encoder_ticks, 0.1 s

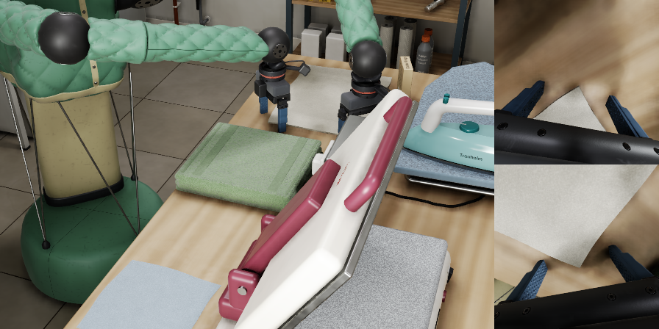R joints 101 -14 -103 79 -77 77 1, 614 421 12, 0 0 -100, 100 0 0, 100. L joints -48 125 25 90 115 -64 17, 787 587 12, 0 0 -100, 1 -100 0, 100. Torso joints 491. Camera 2087 -274 957, -77 32 -56, 40 92 -2
3193,1885,881,2949,1170,2924,2056,100,1506,3474,2331,3076,3358,1325,2236,100,491

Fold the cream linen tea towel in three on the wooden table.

3190,1885,880,2947,1171,2924,2054,100,1503,3476,2329,3075,3354,1328,2240,100,491
